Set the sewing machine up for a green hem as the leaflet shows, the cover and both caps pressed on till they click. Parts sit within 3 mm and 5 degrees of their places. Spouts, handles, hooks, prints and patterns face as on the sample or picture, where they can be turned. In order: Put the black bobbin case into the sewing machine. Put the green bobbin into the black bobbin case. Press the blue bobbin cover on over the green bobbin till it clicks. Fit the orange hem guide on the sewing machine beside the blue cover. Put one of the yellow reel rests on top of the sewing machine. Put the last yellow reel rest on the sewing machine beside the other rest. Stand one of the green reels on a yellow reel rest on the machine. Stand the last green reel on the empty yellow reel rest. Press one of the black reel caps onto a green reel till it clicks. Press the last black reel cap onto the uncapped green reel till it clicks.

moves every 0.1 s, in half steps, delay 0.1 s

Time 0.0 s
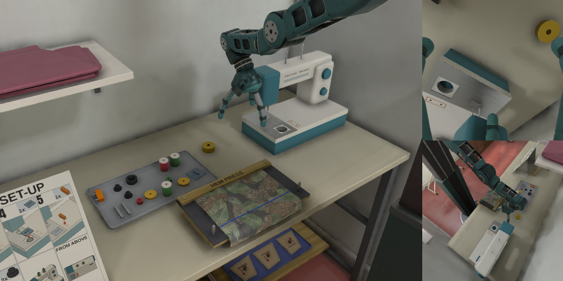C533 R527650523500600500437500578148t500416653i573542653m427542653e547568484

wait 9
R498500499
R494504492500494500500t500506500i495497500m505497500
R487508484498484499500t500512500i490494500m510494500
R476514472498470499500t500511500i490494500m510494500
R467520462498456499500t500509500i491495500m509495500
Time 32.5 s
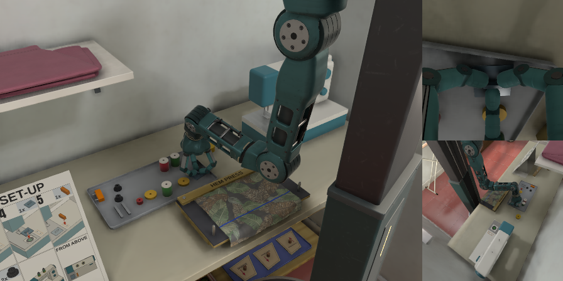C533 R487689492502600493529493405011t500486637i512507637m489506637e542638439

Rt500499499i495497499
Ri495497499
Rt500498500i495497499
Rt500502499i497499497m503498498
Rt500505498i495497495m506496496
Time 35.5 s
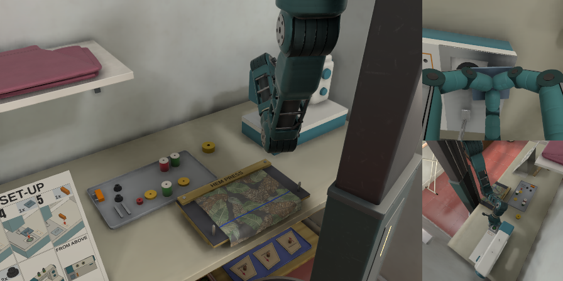C533 R560666528499600500401499483005t500491634i507504636m487507636e546633464

R525512521502514499500
R510508510
hold
hold
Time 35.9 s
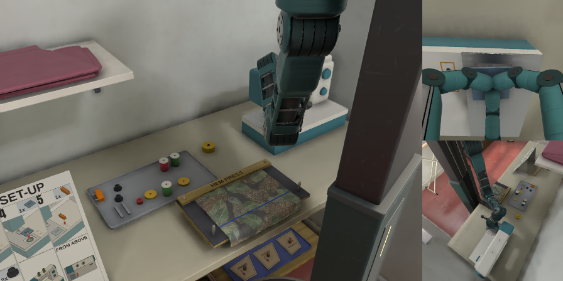C533 R563668531500600500401500490005t500491634i507504636m487507636e547632467

hold
R495506504490500503500
R494512508482502507500
R496516508485502507500
R500518503
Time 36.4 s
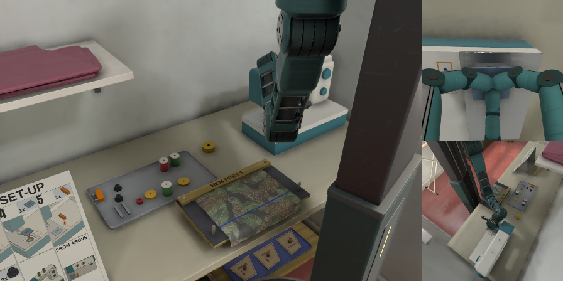C533 R562669532497600492401496490005t500491634i507504636m487507636e548630472

R500516500
R499514498
R500514500
R500518500
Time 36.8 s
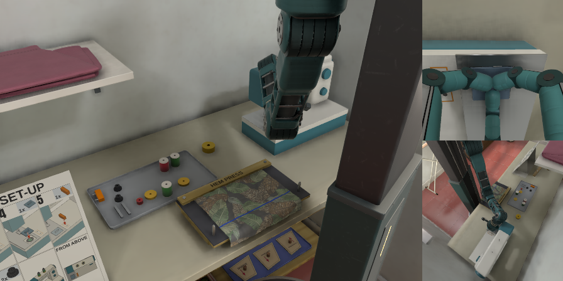C533 R562672532496600491401495491005t500491634i507504636m487507636e548630472

R500518500500500500500
hold
hold
R498522501t500504497i490494492m512493493
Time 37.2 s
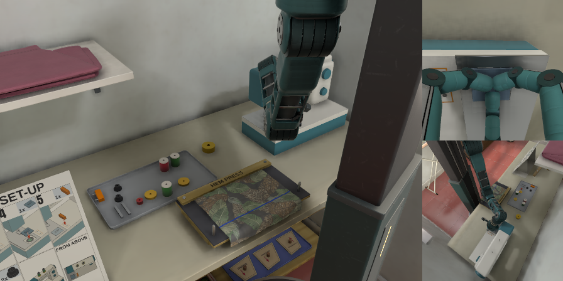C533 R562673532496600493401495491005t500491634i507504635m487508634e548630471

R498528501t500505496i488493491m513492492
R498532501i488493491
R498534501t500505497
R498534501
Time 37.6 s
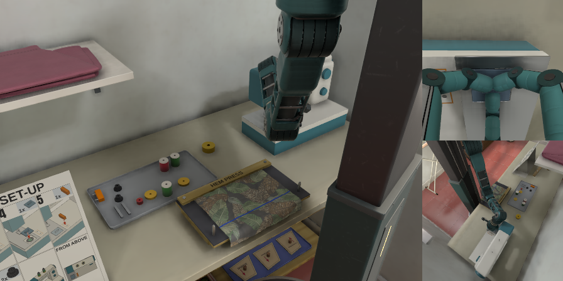C533 R562673532496600493401495491005t500492633i507504634m487508633e548630471

hold
hold
R498516501
R498502501
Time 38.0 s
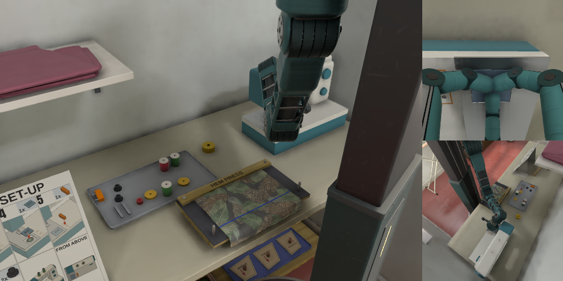C533 R562673532496600494401495491005t500492633i507504634m487508633e548630471

R498494501
R498490501
R498490501
Ri488493489
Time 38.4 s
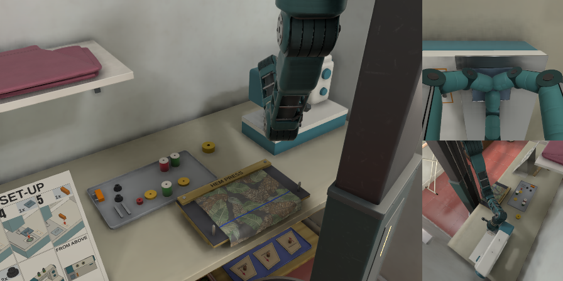C533 R562673532496600491401495491004t500492634i507504636m487508636e548630471

Rm514492490
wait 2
R498496501t500501498i494496493m509495493
R498498501t500493502i504502498m501499498
Rt500487504i511506500m495503500
Rt500487504i512507501m494504501
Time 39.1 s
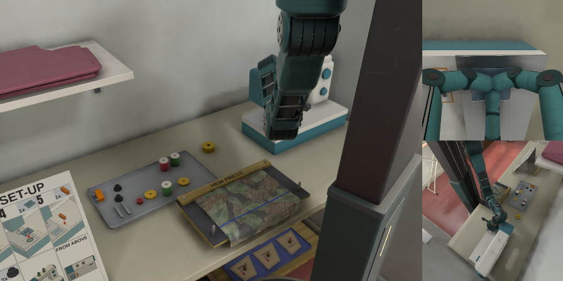C533 R562672532496600491401495491008t500488635i508505635m487507636e548630471

Rt500493501
hold
R499494493i501501500
R496486485500498500500
